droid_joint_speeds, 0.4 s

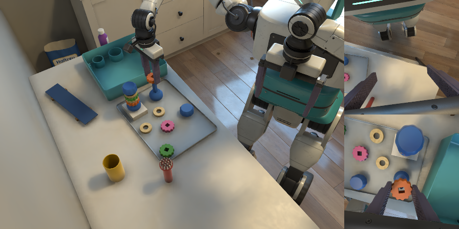R joints 33 117 -40 119 -72 76 -154, 283 -486 125, 0 0 -100, -26 -97 0, 51. L joints 117 16 -75 105 -58 103 -84, 305 16 294, 0 0 -100, 0 100 0, 128. Torso joints 288. Base. Camera 915 126 946, -49 -41 -77, -57 82 -7

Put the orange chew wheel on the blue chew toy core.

[-0.04, -0.05, -0.09, 0.01, -0.09, -0.11, 0.03, 0.68, 0.00, 0.00, 0.00, 0.00, 0.00, 0.00, 0.00, 0.00, 0.000, 0.000, 0.000, 0.000]
